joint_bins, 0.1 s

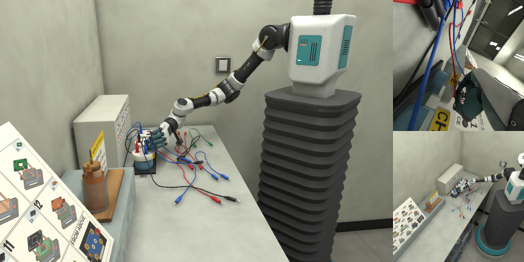R joints -1 40 88 105 -21 -146, 545 -411 89, 91 -33 -26, 35 94 4, 0, tips 16 35 106, 19 54 109, 7 45 62, -10 43 56, -22 42 51. Torso joints 452. Base. Camera 1158 448 512, -69 -65 -33, -69 73 0

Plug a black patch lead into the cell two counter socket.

129 128 126 130 127 125 0 128 128 128 128 128 128 128 128 128 128 128 128 128 128 128 128 128 128 128
